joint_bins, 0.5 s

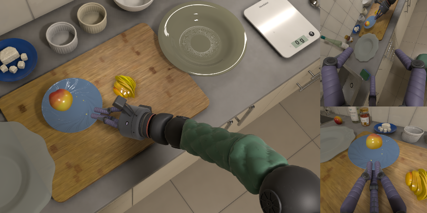R joints 20 55 28 56 101 37 -1, 781 -197 62, 77 51 -39, 64 -61 46, 8. L joints 19 -17 24 126 66 31 50, 452 194 335, 61 -52 -59, -71 -69 -12, 102. Torso joints 366. Camera 430 -72 953, 28 -29 -92, -58 -81 7

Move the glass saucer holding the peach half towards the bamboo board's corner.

127 114 140 138 140 129 114 1 128 128 128 128 128 128 128 255 128
